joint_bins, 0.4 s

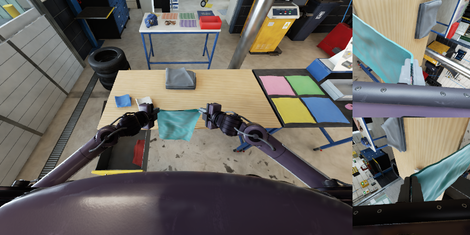R joints -2 53 -26 129 -19 -40 -18, 486 -133 1127, 74 35 -58, -62 0 -79, 2. L joints -1 45 -30 128 -15 -46 -25, 487 101 1126, 74 -34 -58, 62 0 79, 3. Torso joints 942. Base. Head 0 58. Camera 123 0 1638, 53 0 -85, 0 -100 0

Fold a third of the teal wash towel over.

131 126 127 125 125 128 129 0 130 126 128 125 125 128 129 1 128 138 128 128 128 128
